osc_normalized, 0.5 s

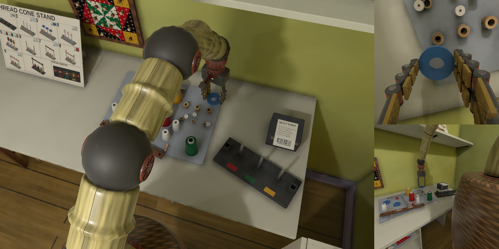R 663 -346 916, 1 0 -100, 64 77 1, 55. Base. Camera -16 -197 1931, 49 -2 -87, -13 -99 -4

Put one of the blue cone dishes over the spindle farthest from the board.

[-0.549, -0.445, 0.207, 0.000, 0.010, -0.366, 0.30, 0.000, 0.000, 0.000]
